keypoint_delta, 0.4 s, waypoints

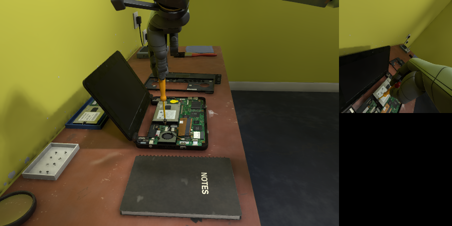R -28 198 568, -1 100 3, -15 -3 99, 4, tips 20 45 148, 31 67 150, 7 69 150, -14 52 67. Camera 359, -2 49 87, 100 4 0

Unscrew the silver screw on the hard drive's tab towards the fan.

R507504496493501509494500500t501517494i498491497m500492497r500500500
